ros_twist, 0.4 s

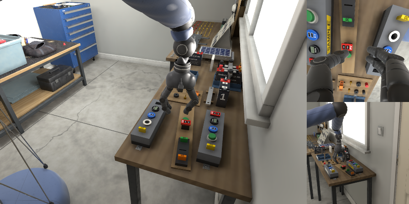R 617 -729 113, -1 1 -100, -49 87 1, 49, tips 0 -37 176, 15 35 178, -15 35 178. Base. Camera 60 -1063 585, 63 53 -56, 64 -77 0

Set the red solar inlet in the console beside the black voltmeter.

twist: {linear: {x: 0.047, y: -0.079, z: -0.078}, angular: {x: 0.01, y: 0.00, z: -0.03}}
gripper: {position: 0.050}
thumb: {thumb_x: 0.000, thumb_y: 0.000, thumb_z: 0.000}
index: {index_x: 0.000, index_y: 0.000, index_z: 0.000}
middle: {middle_x: 0.000, middle_y: 0.000, middle_z: 0.000}
cmd_vel: {linear: {x: 0.000, y: 0.000}, angular: {z: 0.000}}
